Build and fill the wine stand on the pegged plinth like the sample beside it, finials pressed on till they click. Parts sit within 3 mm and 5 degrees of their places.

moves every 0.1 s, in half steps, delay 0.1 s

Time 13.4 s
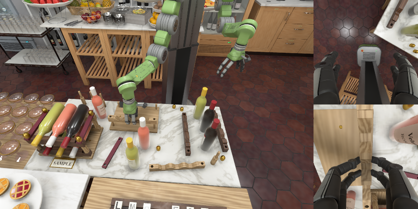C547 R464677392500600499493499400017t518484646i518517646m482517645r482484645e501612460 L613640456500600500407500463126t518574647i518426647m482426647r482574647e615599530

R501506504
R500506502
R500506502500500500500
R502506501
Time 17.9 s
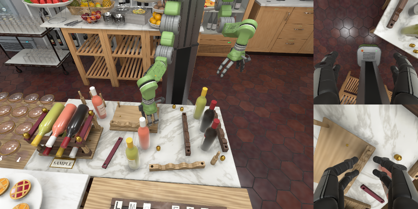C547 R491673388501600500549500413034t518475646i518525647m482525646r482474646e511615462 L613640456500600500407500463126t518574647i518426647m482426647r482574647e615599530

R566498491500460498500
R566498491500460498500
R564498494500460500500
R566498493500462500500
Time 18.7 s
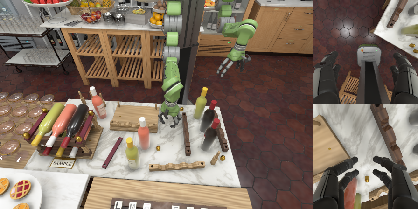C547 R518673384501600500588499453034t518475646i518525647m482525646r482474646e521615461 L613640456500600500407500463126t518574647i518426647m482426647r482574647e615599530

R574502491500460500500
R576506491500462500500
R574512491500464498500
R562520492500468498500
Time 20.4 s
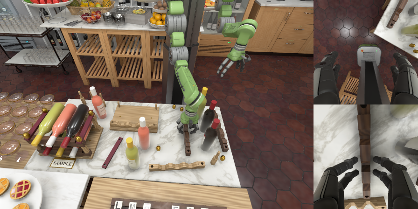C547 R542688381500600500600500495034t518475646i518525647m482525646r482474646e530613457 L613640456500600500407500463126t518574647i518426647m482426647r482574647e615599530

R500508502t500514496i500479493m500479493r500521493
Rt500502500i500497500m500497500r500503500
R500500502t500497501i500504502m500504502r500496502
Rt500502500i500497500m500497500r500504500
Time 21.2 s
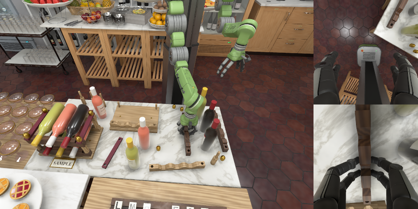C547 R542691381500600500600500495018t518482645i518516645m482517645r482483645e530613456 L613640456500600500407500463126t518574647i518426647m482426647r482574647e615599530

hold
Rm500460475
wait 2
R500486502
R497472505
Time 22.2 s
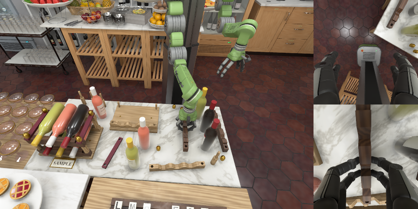C547 R538681384500600500599500487017t519483645i518516645m482517645r482483645e529615460 L613640456500600500407500463126t518574647i518426647m482426647r482574647e615599530

R437456545502540500500
R437460543502540500500
R438466541502540500500
R440468540500540502500
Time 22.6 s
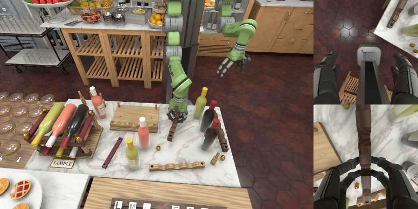C547 R526673392501600500592499461017t519483645i518516645m482517645r482483645e524618468 L613640456500600500407500463126t518574647i518426647m482426647r482574647e615599530

R442472540500540502500
R442474540502540501500
R442478540502540500500
R442482540500540500500
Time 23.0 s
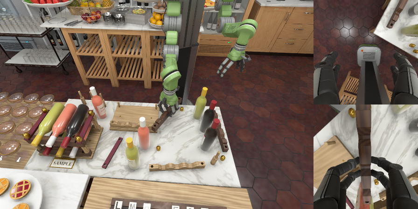C547 R514667399501600500578499437017t519483645i518516645m482517645r482483645e521619475 L613640456500600500407500463126t518574647i518426647m482426647r482574647e615599530

R442488541500540500500
R442490541500538502500
R442494541502538501500
R441496542502540500500
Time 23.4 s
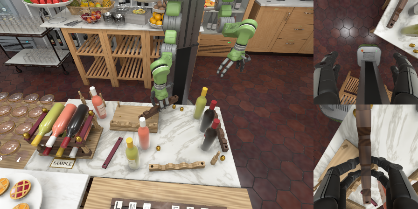C547 R502665407501600499557499418017t519483645i518516645m482517645r482483645e518620480 L613640456500600500407500463126t518574647i518426647m482426647r482574647e615599530

R440500540500540500500
R441506542500538500500
R441510544500538502500
R437514545502538501500
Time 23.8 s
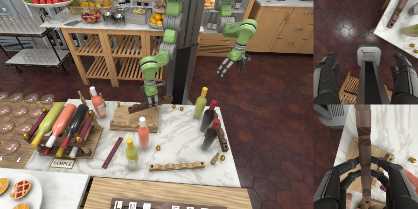C547 R489666415501600499532499405017t519483645i518516645m482517645r482483645e517621485 L613640456500600500407500463126t518574647i518426647m482426647r482574647e615599530

R433514546500538502500
R433514546500538500500
R439516544500534500500
R446512539500528502500
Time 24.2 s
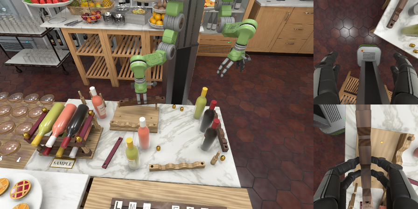C547 R475670424501600499505499400017t519483645i518516645m482517645r482483645e515623489 L613640456500600500407500463126t518574647i518426647m482426647r482574647e615599530

R460510531500520502500
R470504522500514502500
R485502512
R496498507500502500500
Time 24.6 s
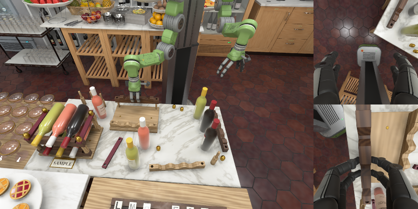C547 R467672430501600499492499400017t519483645i518516645m482517645r482483645e514623490 L613640456500600500407500463126t518574647i518426647m482426647r482574647e615599530

R503498503500500500500
hold
hold
R503502503
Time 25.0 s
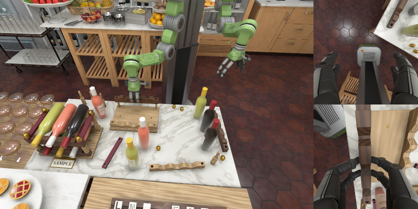C547 R467672430501600500492500400017t519483645i518516645m482517645r482483645e514623490 L613640456500600500407500463126t518574647i518426647m482426647r482574647e615599530

R503506505500502502500
R503508503
R502506501
R502504501
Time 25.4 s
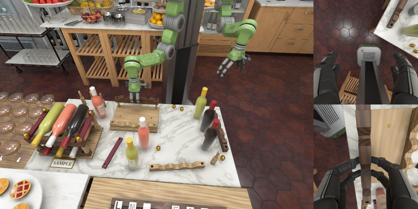C547 R467674430500600500491500400017t519483645i518516645m482517645r482483645e514624490 L613640456500600500407500463126t518574647i518426647m482426647r482574647e615599530

R501504504
R501504504
R500506502
R500508502
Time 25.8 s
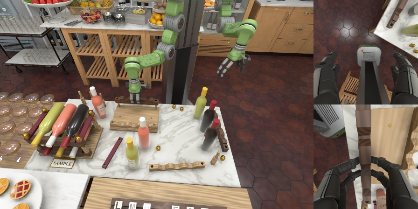C547 R467675430500600500491500400017t519483645i518516645m482517645r482483645e514624491 L613640456500600500407500463126t518574647i518426647m482426647r482574647e615599530

R500508502
hold
hold
hold
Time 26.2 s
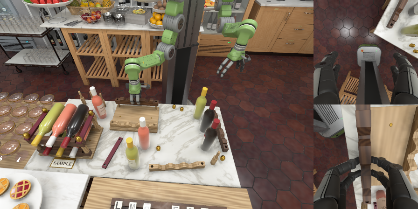C547 R467677430500600500491500400017t519483645i518516645m482517645r482483645e514624491 L613640456500600500407500463126t518574647i518426647m482426647r482574647e615599530

R501514504
R501530504
R503538503498500499500
R503536503
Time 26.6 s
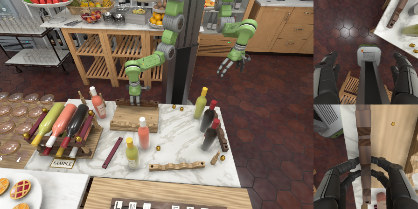C547 R467681430500600500491500400017t519483645i518516645m482517645r482483645e514624491 L613640456500600500407500463126t518574647i518426647m482426647r482574647e615599530

R503530503
R503520503
hold
hold
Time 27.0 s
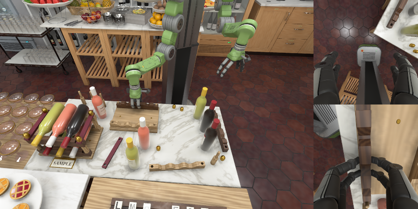C547 R467687430501600499491499400017t519483645i518516645m482517645r482483645e515625491 L613640456500600500407500463126t518574647i518426647m482426647r482574647e615599530

hold
Rt500515494i500477489m500477490r500522490
Rt501500500i500499500m500499500r500501500
Rt500499500i500501500m500501500r500499500
Rt500499500i500501500m500501500r500499500
Rt500499500i500501500m500501500r500499500
hold
Rt500499499
Ri500500499m500500499
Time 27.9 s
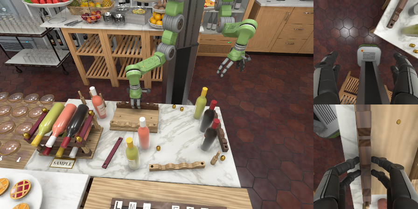C547 R468687430501600499491499400023t519480645i518519646m482520646r482481646e515625492 L613640456500600500407500463126t518574647i518426647m482426647r482574647e615599530

hold
Rt500501501
Rt500501500
R499490502t500501500
R500476502
R500460502500498502500t500494501i500507501m500506501r500493500
R502448501503492503500t500486501i500513501m500513501r500487500
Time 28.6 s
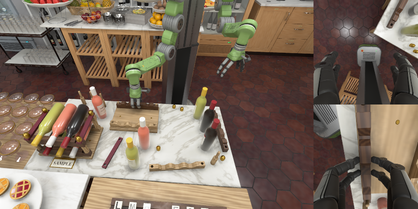C547 R467685430500600499491499400023t519480645i518520645m482520645r482480646e515625492 L613640456500600500407500463126t518574647i518426647m482426647r482574647e615599530

R502448501506484507500t500481501i500519501m500518501r500482500
R502460501509476512500t500480501i500520501m500520501r500480501
R502470501512470515500t500485501i500516501m500516501r500484501
R502474501514466515500i500510500
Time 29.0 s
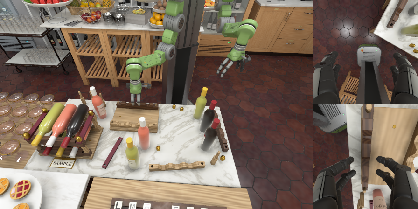C547 R467675430495600502501502400060t519461646i518537646m482537646r482463646e515624491 L613640456500600500407500463126t518574647i518426647m482426647r482574647e615599530

R502474500514466515500m500505500r500495500
R500476500514466515500
R498480500514466515500
R491484498516466514500
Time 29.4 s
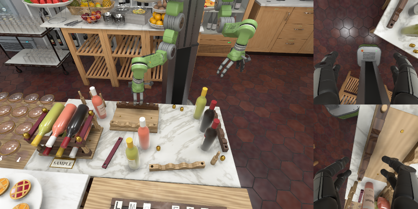C547 R467670430483598509524513404078t519453647i518547647m482546647r482454647e516623490 L613640456500600500407500463126t518574647i518426647m482426647r482574647e615599530

R487488497516468513500
R483492496518468512500
R483494496518466512500
R484496496518468512500
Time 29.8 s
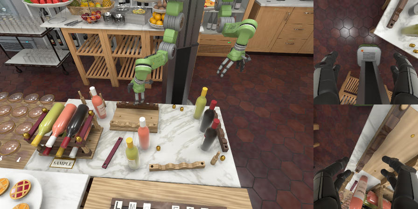C547 R464668429471594515544527415078t519453647i518547647m482547647r482453647e516622488 L613640456500600500407500463126t518574647i518426647m482426647r482574647e615599530

R484496496518468512500
R485496498519468512500
R485496498519468512500
R485498498519468512500
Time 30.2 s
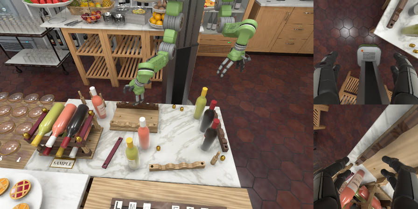C547 R461667428459589519559542431078t519453647i518547647m482547647r482453647e517622487 L613640456500600500407500463126t518574647i518426647m482426647r482574647e615599530

R485498498521468509500
R487498497521468509500
R486498495521468509500
R485500498521470511500
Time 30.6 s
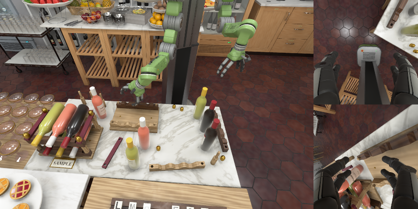C547 R457667427448583521569555454078t519453647i518547647m482547647r482453647e517622486 L613640456500600500407500463126t518574647i518426647m482426647r482574647e615599530

R485498498523470511500
R487498499523470509500
R487498497523470509500
R485500500525470508500
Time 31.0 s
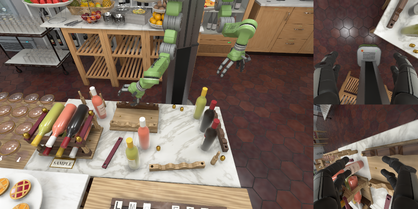C547 R454667426438576522573565479078t519453647i518547647m482547647r482453647e517622485 L613640456500600500407500463126t518574647i518426647m482426647r482574647e615599530

R485498498525470508500
R487500497525472508500
R487500497525472510500
R487500497525472510500
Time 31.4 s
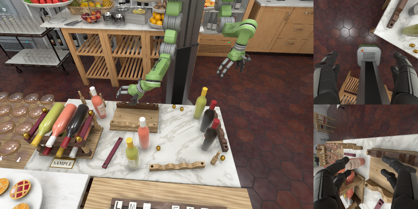C547 R450667425430568521570571507078t519453647i518547647m482547647r482453647e518622486 L613640456500600500407500463126t518574647i518426647m482426647r482574647e615599530

R485500500527472508500
R485500500527472508500
R485498500527474510500
R485500500527474510500
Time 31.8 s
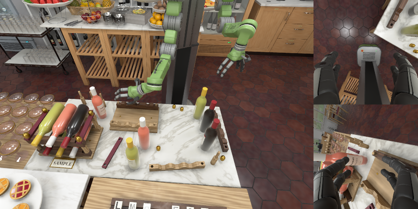C547 R447667424422560518562571534078t519453647i518547647m482547647r482453647e518622486 L613640456500600500407500463126t518574647i518426647m482426647r482574647e615599530

R485498498527474510500
R485500498527474508500
R485500498529474509500
R485500498529474509500
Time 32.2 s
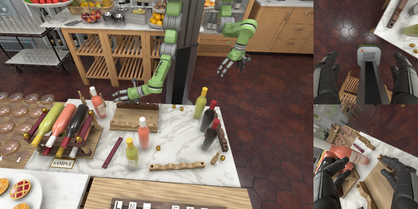C547 R444667423415551514549565558078t519453647i518547647m482547647r482453647e519623487 L613640456500600500407500463126t518574647i518426647m482426647r482574647e615599530

R485498498529476509500
R485498498529476509500
R485500498529476509500
R484500500529476509500
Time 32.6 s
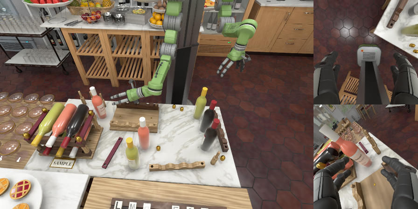C547 R440667422410543509533553578078t519453647i518547647m482547647r482453647e519623488 L613640456500600500407500463126t518574647i518426647m482426647r482574647e615599530

R484500500529476509500
R483500498530476511500
R483500498530478511500
R481498499530478511500
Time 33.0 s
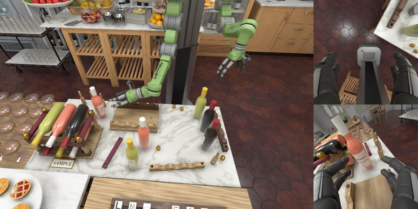C547 R436667421407536502516537592078t519453647i518547647m482547647r482453647e519624490 L613640456500600500407500463126t518574647i518426647m482426647r482574647e615599530

R481498499530478511500
R481500499532478511500
R481500499530480511500
R483498498523482511500
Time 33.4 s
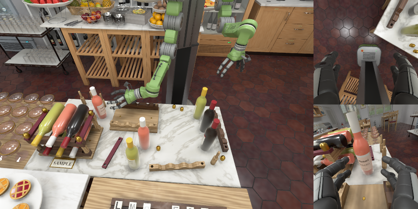C547 R432667420404529494499516599078t519453647i518547647m482547647r482453647e519624492 L613640456500600500407500463126t518574647i518426647m482426647r482574647e615599530

R487498499518486508500
R490498501514490505500
hold
R498498500502498501500
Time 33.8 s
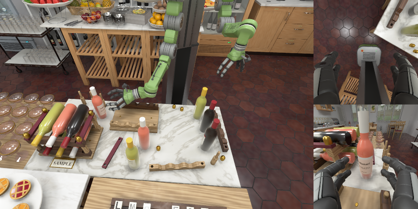C547 R429667419404525488488501599078t519453647i518547647m482547647r482453647e519624492 L613640456500600500407500463126t518574647i518426647m482426647r482574647e615599530

hold
hold
hold
R484502502
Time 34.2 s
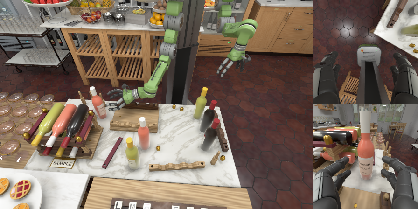C547 R429667419404524488487499599078t519453647i518547647m482547647r482453647e519624492 L613640456500600500407500463126t518574647i518426647m482426647r482574647e615599530

R465506501
R448510497
R441514494
R445512495
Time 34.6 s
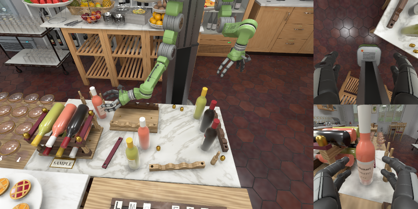C547 R421669418404524488487500599078t519453647i518547647m482547647r482453647e516624489 L613640456500600500407500463126t518574647i518426647m482426647r482574647e615599530

R458510496t500503500i500497500m500497500r500502500
R473506499t500505500i500495500m500495500r500505500
R484502502i500495500
R495500503t500504500i500495500m500495500r500505500
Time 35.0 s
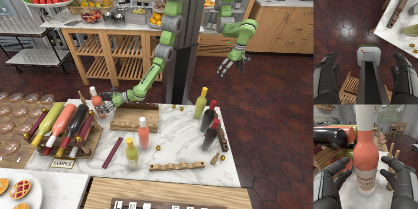C547 R413671417404524488487499599072t519456647i518544647m482544647r482456647e511623483 L613640456500600500407500463126t518574647i518426647m482426647r482574647e615599530

Rt500503500i500494500m500494500r500506500
Rt500517497i500475496m500475496r500524496
Rt500504500i500496500m500496500r500504500
Rt500504500m500501500r500500501
